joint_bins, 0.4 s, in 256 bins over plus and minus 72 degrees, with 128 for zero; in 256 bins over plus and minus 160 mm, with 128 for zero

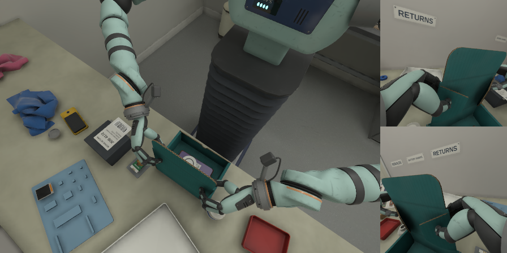R joints 46 52 -61 98 68 -22 75, 505 -71 171, -7 81 -58, 100 7 -2, 11, tips 11 30 102, 17 52 104, 4 56 104. L joints 47 52 -62 97 73 -21 69, 507 70 170, -9 -81 -58, -100 9 3, 9, tips 12 -32 101, 17 -52 103, 4 -55 104. Torso joints 344. Base. Camera 611 58 638, -42 -22 -88, -55 83 6

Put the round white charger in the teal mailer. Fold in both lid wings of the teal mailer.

110 113 151 136 92 101 163 0 129 133 126 128 124 127 128 124 128 110 114 151 137 84 102 171 0 128 125 127 128 131 127 128 131 127 128 128 128 128
